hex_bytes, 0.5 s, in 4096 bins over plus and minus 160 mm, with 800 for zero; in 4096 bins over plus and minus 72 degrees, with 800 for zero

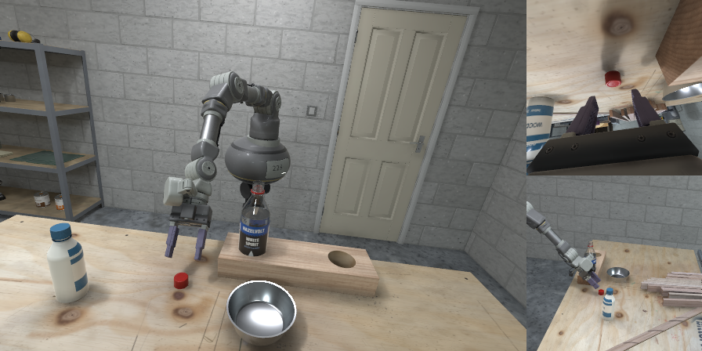R -157 415 537, -3 72 -69, 100 0 -4, 60. Camera 484, 3 34 94, 100 -9 0

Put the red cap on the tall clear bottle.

86480C9F980080080077C
